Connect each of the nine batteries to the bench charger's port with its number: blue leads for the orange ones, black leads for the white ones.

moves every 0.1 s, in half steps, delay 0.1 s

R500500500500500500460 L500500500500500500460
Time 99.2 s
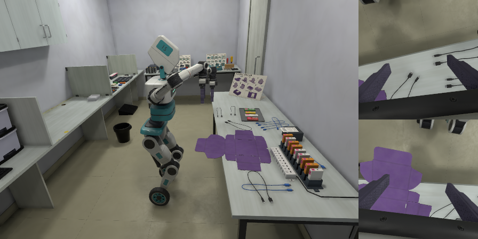C524 R536639640500600500516500599128e486584585 L565665721500600500516500599128e532614787

R499502498500506500460 L501500502500494500460
R501502497502514499460 L505500504501486497460
R500504493503528498500 L509500508503472494500
R499508489505546497460 L514498513504454491460
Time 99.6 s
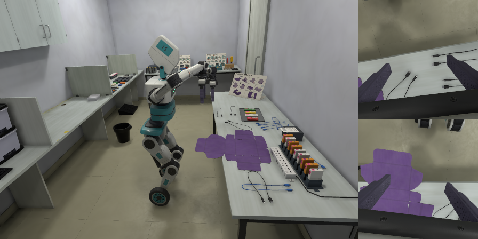C524 R536639640501600501524499597113e485584585 L566665722501600501509499600115e532614787

R498510485507562496468 L522498518502438487460
R499512482508572498500e471498482 L524498521500428484474
R501512481511576499500e468496481 L525498523499424482500
R499512482511578499500e470500480 L525496523499422482500
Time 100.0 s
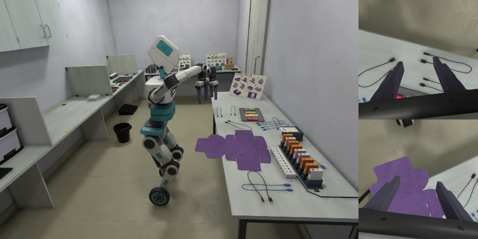C524 R536641636504600505567493574072e481584581 L570664726510599505461500592062e531613789

R498512480511578499500e470504480 L526496522498422480500
R500512479512578500500e470504480 L525498523495422480500
R501512481513578502500e471504482 L525498523492422477500
R499512482515578503500e471506482 L526496522491424475500
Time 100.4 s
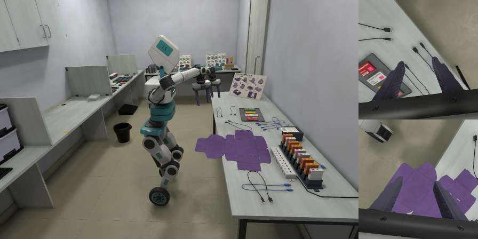C524 R536644631510599510598489515070e472585575 L577664732522597512413514547062e529611790

R498514480515578503500e468508481 L526496522488426475500
R500512479515578503500 L525496523487426473500
R499512482516578504500 L525498523484426472500
R499512482517576506500 L525498523481426471500
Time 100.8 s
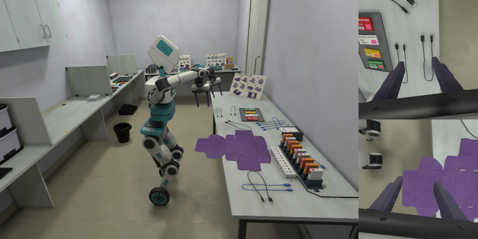C524 R535647628514598515593492463070e467586572 L581663736531593518405532499062e529611791

R498512480518576508500e478524478 L525496523479428471500
R500512479521576509500 L524496521479428471500
R501514481521576509500e480534477 L525496520478430469500
R501512481521576509500e479534480 L526496522476430466500
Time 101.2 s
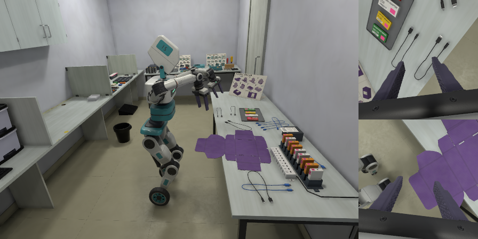C524 R535650623518596520557506418070e462591568 L587662741540589523430546445062e528613793

R498512480522576510500e474526483 L525496523473432465500
R499512482523574512500e478530482 L525494523471434466500
R499512482524574514500e480534481 L525494523468436465500
R500512479526574513500 L525496523467436463500
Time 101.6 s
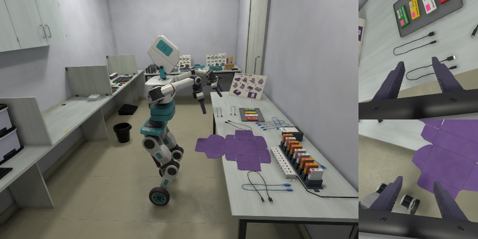C524 R535652619523594524502525403070e457598563 L592661746550582529481543412062e528615794

R500510479526574513500 L525496523466438462500
R499512482528572516500 L525496523466440462500
R499512482528572516500 L527496524468448465500
R498512480528572516500 L527496526472458472500
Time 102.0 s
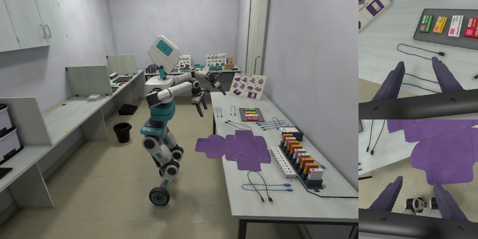C524 R535655615528591529448540424070e452605560 L598660751558574534533517407062e527619796

R498512480529570518500 L523496524482472480500e495504507
R499512482530570520500 L520496519491486489500e495498507
R501512481533570521500 L513498511497494495500
R500512479533570521500e478536494 L505502504499498498500
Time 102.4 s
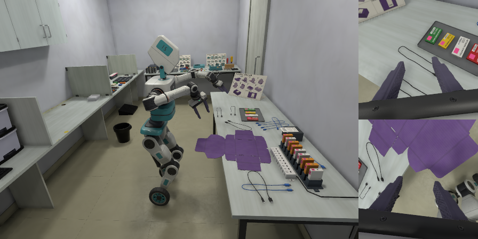C524 R535658610533588534411541480070e445613558 L603659756561571536551500414062e526620797

R498512480533568521500e479536496
R498512480534568522500e477530497 L500498500
R500512479535566524500e480526498
R499514478535564524500
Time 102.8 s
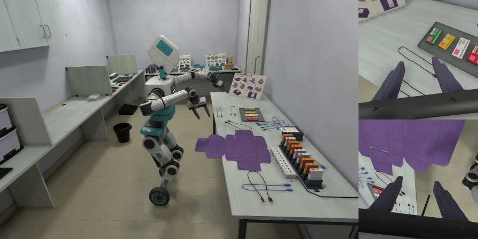C524 R535661606537585539410522537070e440620557 L603659756561571536551500414062e526621798

R498516476530556520500
R497516471523544517500
R498516473516530512500
R497514479508516507500
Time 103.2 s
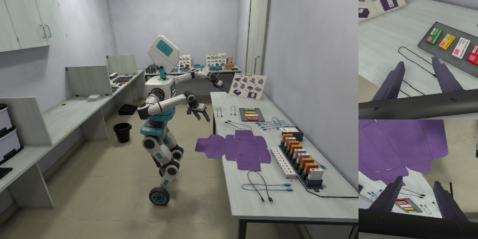C524 R534664600540582541426502568070e436625557 L603659756561571536550500414062e526621798

R497510486504506502500
R499504494
hold
hold
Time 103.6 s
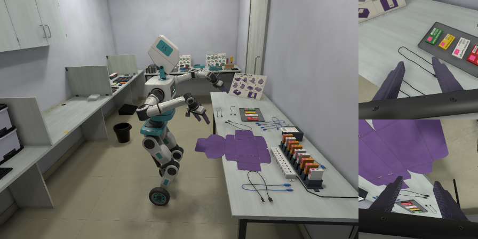C524 R534665598540582541428500570070e435626557 L603659756561571536551500414062e526621798

hold
B500500498
B500500492
B500500484
B500500475
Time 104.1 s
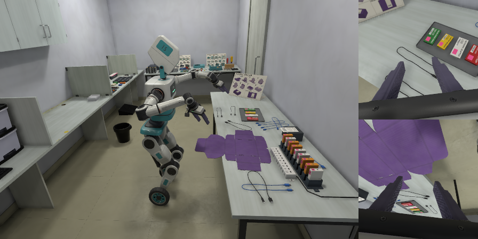C524 R532665597541582540429500571070e433626557 L604659754562571535549500413062e527621797

R499500498500502500500 L501500497 B500500467
B500500460
B500500454
B500500447
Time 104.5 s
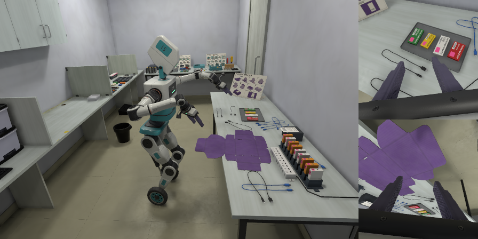C524 R519665586546582535440500580070e415626559 L610659732565571527538500407062e540621784

L499500498 B500500441
R499500498 B500500435
B500500431
B500500427
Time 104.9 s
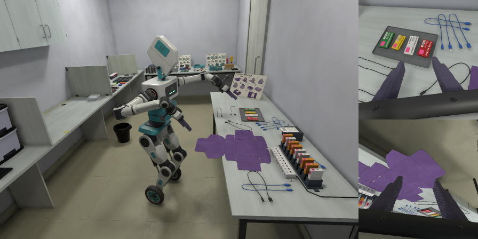C524 R499665574551582526454500589070e396626564 L614660703569571515522500402062e552621769

R498500501 B500500423
B500500421
L499498498 B500500419
B500500418
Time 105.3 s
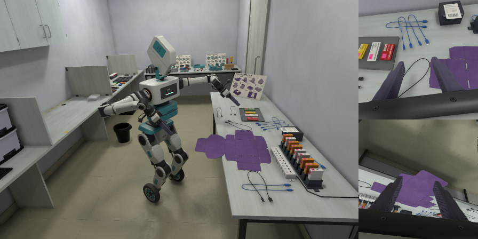C524 R469665564556582514476500597070e366627579 L610659662571571499498500400062e566621741

B500500418
L500500500 B500500420
B500500421
B500500423
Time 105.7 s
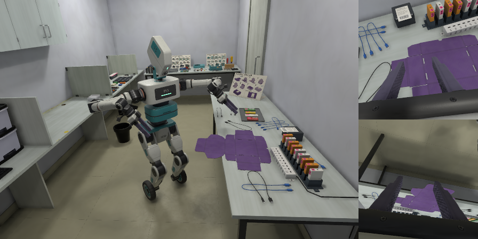C524 R435665561557582499501500600070e339627601 L597659620568571481473500404062e573621708

B500500426
B500500431
B500500436
L501500502 B500500441
